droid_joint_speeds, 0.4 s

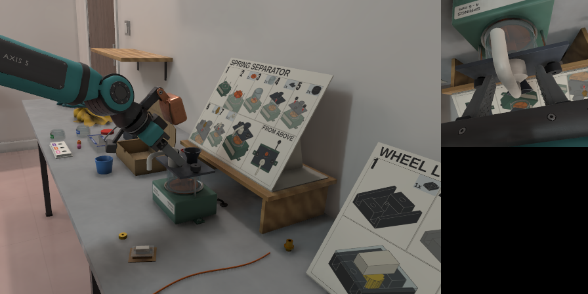R joints -15 -9 120 -17 26 24, 682 133 152, 69 4 -73, -6 100 0, 58. Camera 371 -646 463, 47 82 -32, 88 -48 5

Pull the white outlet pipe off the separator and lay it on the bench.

[0.00, 0.01, 0.00, -0.01, -0.01, 0.01, 0.47]
